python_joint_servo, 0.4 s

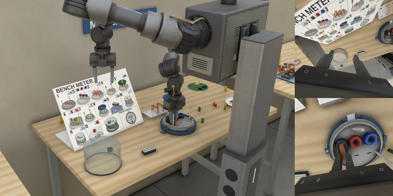R joints 68 -14 -121 101 -68 -26 34, 269 34 52, 0 0 -100, -15 -99 0, 11. L joints 120 48 -128 125 -67 8 -63, 431 340 318, 0 1 -100, -71 -71 0, 60. Torso joints 925. Base. Camera -636 1223 893, 61 -67 -43, -73 -68 1
right.servo_j([1.189, -0.242, -2.115, 1.758, -1.194, -0.451, 0.599])
right.gripper.move(0.011)
left.servo_j([2.097, 0.838, -2.237, 2.184, -1.171, 0.137, -1.100])
left.gripper.move(0.060)
torso.move(0.925)
base.move(0.000, 0.000, 0.000)

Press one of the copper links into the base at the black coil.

right.servo_j([1.184, -0.242, -2.120, 1.752, -1.190, -0.455, 0.592])
right.gripper.move(0.026)
left.servo_j([2.095, 0.837, -2.238, 2.184, -1.170, 0.134, -1.099])
base.move(0.000, 0.000, -0.001)
